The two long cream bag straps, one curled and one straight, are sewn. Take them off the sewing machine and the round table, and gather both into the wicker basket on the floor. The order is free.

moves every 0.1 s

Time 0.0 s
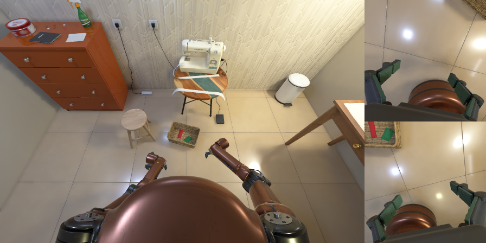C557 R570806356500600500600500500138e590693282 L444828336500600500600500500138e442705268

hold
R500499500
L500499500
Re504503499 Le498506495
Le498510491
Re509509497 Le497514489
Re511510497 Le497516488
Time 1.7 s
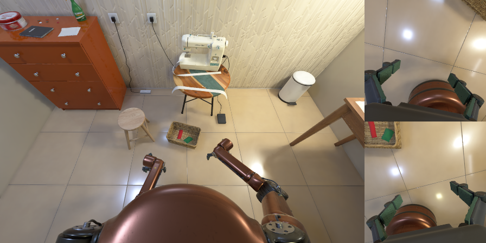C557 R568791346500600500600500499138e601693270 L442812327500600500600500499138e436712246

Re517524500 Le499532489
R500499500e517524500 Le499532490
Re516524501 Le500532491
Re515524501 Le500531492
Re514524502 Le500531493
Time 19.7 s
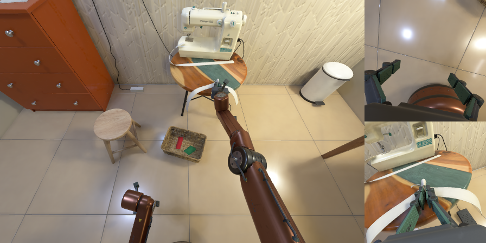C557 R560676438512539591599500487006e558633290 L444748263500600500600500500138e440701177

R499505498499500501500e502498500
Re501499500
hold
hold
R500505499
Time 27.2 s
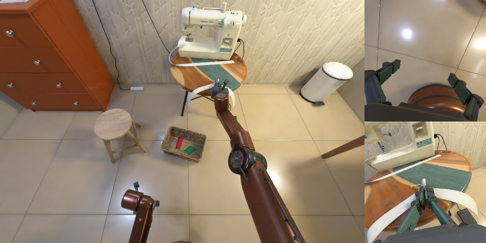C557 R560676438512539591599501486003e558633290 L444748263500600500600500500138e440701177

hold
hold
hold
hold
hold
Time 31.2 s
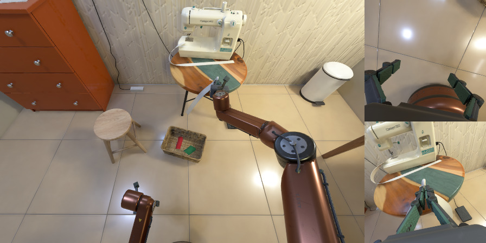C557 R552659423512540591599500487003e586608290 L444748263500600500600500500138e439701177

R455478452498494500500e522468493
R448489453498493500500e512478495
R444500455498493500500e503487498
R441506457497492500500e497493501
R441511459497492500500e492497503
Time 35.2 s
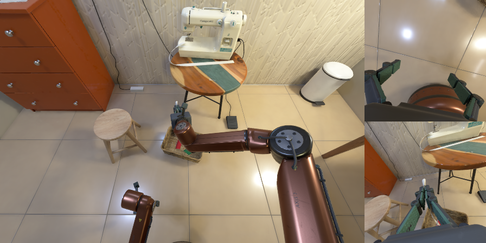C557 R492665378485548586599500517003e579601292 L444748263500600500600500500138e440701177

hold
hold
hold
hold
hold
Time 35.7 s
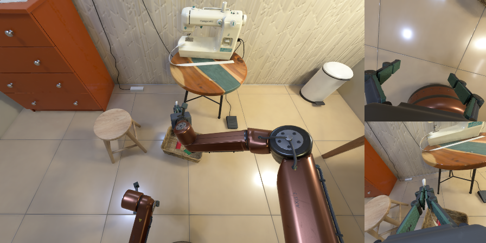C557 R492665378485548586599500517003e579601292 L444748263500600500600500500138e440701177

hold
hold
hold
hold
hold
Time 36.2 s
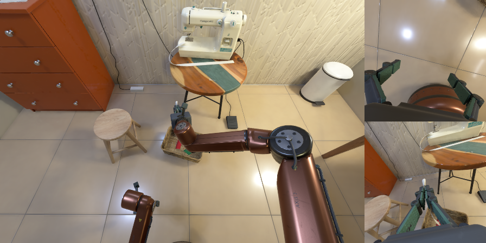C557 R492665378485548586599500517003e579601292 L444748263500600500600500500138e440701177

hold
hold
hold
hold
hold
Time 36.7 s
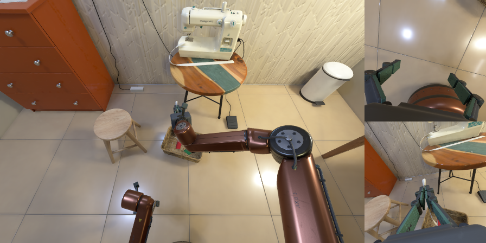C557 R492665378485548586599500517003e579601292 L444748263500600500600500500138e440701177

hold
hold
hold
hold
hold
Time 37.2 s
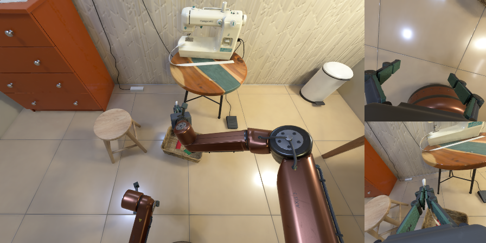C557 R492665378485548586599500517003e579601292 L444748263500600500600500500138e440701177

hold
hold
hold
hold
hold
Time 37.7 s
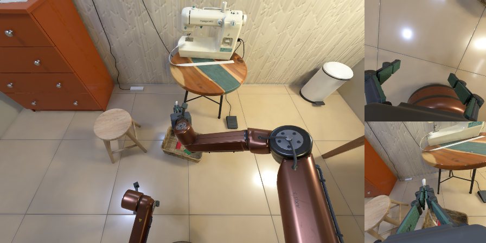C557 R492665378485548586599500517003e579601292 L444748263500600500600500500138e440701177

hold
hold
hold
hold
hold
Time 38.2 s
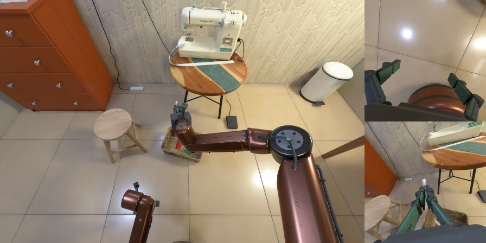C557 R492665378485548586599500517003e579601292 L444748263500600500600500500138e440701177

hold
hold
hold
hold
hold
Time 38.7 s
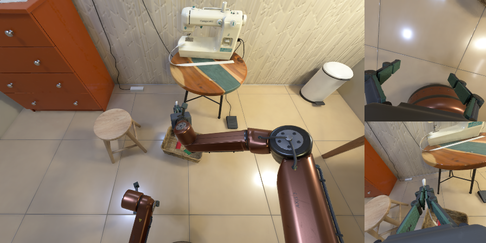C557 R492665378485548586599500517003e579601292 L444748263500600500600500500138e440701177

hold
hold
hold
hold
hold
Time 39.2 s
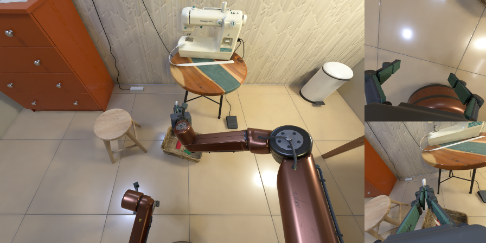C557 R492665378485548586599500517003e579601292 L444748263500600500600500500138e440701177

hold
hold
hold
hold
hold
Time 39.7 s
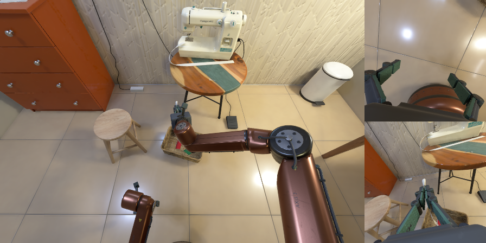C557 R492665378485548586599500517003e579601292 L444748263500600500600500500138e440701177

hold
hold
hold
R499507500
R497516500
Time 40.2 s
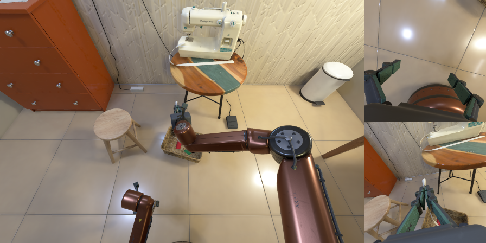C557 R492666379485548586599500517003e579602292 L444748263500600500600500500138e440701177

R496529500501500500500e492521502
R494539499e489528502
R494548499502500500500e487535501
R491553499e484540499
R488554500502499500500e480542498
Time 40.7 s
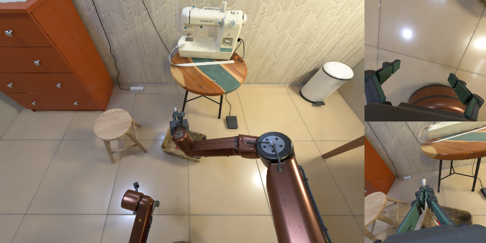C557 R489683378485547587599500517003e574612292 L444748263500600500600500500138e440701177

R483553500e475542497
R477550501e470540496
R473547501e465539495
R472545501e464537493
R477545500e467537491
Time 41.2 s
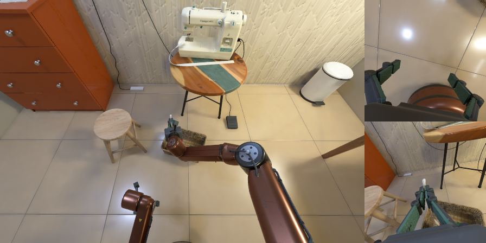C557 R480703379485546588598499517003e562628291 L444748263500600500600500500138e440701177

R493548497e481536489
R512550494e497534489
R529553491e512532488
R539554490e520531487
R544554489e523530486
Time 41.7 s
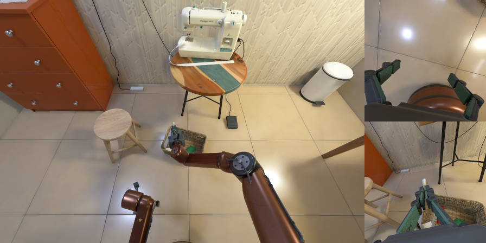C557 R486723377485546588598499517003e560642286 L444748263500600500600500500138e440701177

R546554488e523530485
R546555487e521530484
R545555488498500500500e518529483
R541552488e514527484
R537549489497500500500
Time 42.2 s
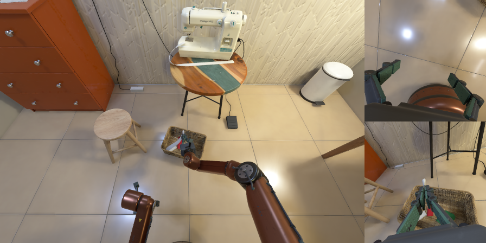C557 R504744373485547587598500517003e568654280 L444748263500600500600500500138e440701177

R533547489496500499500
R531546489495500499500
R529545489494500499500e501521485
R528546489494500499500e498521485
R527546489493500499500e495521485
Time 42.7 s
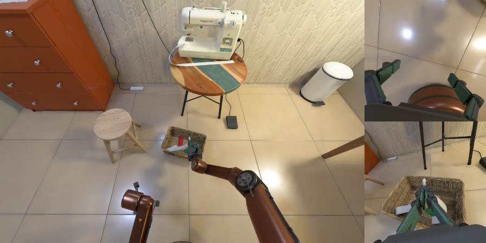C557 R515763368485553584598500517003e570663274 L444748263500600500600500500138e440701177

R526546489493500499500
R525544489493501499500
R523540490493501499500
R520534491494501499500
R515526493495500499500
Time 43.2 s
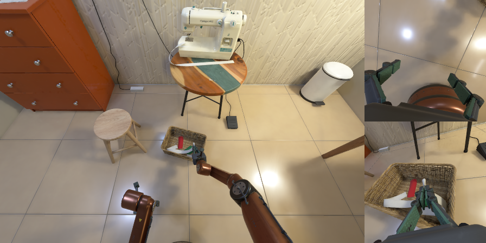C557 R525779365487560579599500517003e566672266 L444748263500600500600500500138e440701177

R510516496
hold
hold
hold
hold
hold
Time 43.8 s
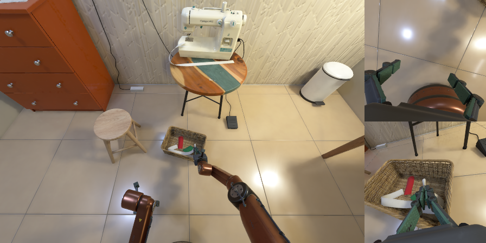C557 R526782364487562578599500517003e564675264 L444748263500600500600500500138e440701177

R499500500500500500537
hold
hold
hold
hold
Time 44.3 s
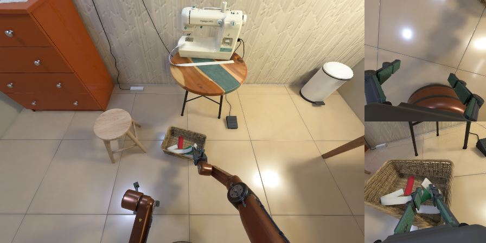C557 R526782364487562578599500517031e564675264 L444748263500600500600500500138e440701177

hold
hold
hold
R501497497
R501492493
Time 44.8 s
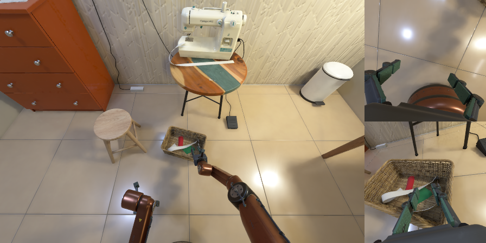C557 R526782363487562578599500517040e564675264 L444748263500600500600500500138e440701177

R502484486
R504475480
R504469474498498499500
R503467470496494498500
R500471473493489497500
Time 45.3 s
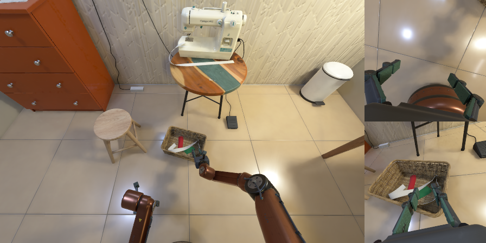C557 R527772355485564576598499520040e580664270 L444748263500600500600500500138e440701177

R497480479490484497500
R495489487489481496500
R494496491489480496500
R494501493491478496504
R493502495494478496500
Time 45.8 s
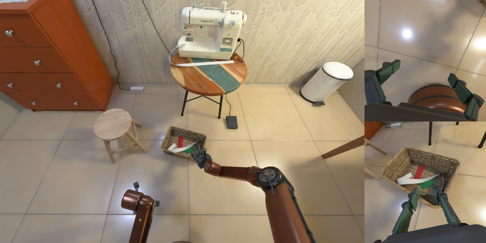C557 R525769350471574561590498544043e589654275 L444748263500600500600500500138e440701177

R493504495498477497509
R492506495501476497500
R494507495504477497507
R497507497506479498500
R500507497507481499505
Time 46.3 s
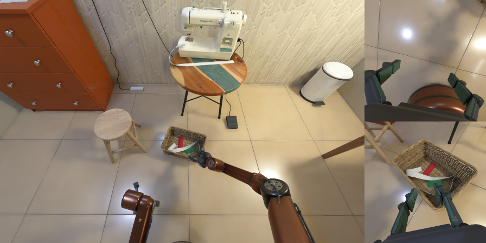C557 R521771348457574552571493570056e593664266 L444748263500600500600500500138e440701177

R502507497507484499500
R503506497507486499500
R501504498506489500500
R499503498504492500500
hold
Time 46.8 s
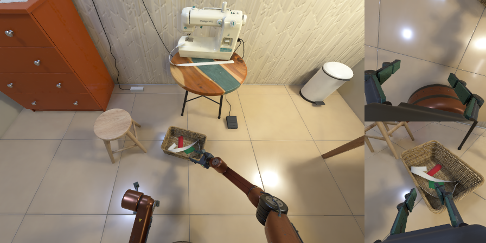C557 R522774347449571548558487580058e591678252 L444748263500600500600500500138e439701177

R499500500
hold
hold
hold
R500506500501500500497
R501514500501500501487
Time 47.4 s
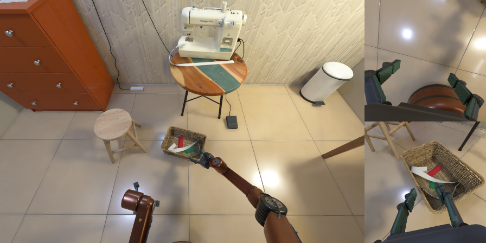C557 R521774347448571549558487581057e590679251 L444748263500600500600500500138e440701177

R501525500
R501532501501501501485
R500537499
R499538496502501501485
R494536492503502501500
